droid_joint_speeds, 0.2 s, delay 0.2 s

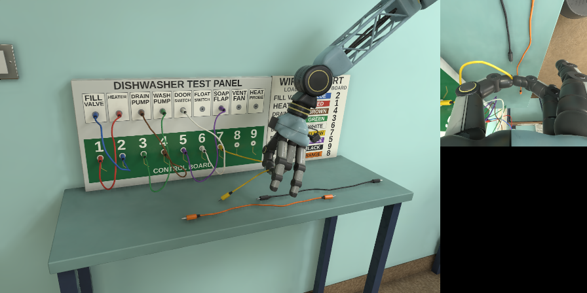R joints 55 72 52 120 -84 27 -100, 613 -9 89, 13 34 -93, -90 44 4, 0, tips 0 -11 157, 30 92 177, 0 6 159, -30 92 177. Torso joints 704. Camera 118 626 450, 70 -62 -34, -66 -75 3

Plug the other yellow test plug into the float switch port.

[0.13, 0.28, 0.03, -0.33, 0.27, 0.26, -0.71, 1.00, 0.000, 0.005, -0.005, 0.000, 0.004, -0.005, 0.000, -0.008, -0.008, 0.000, 0.000, 0.000, -0.006]
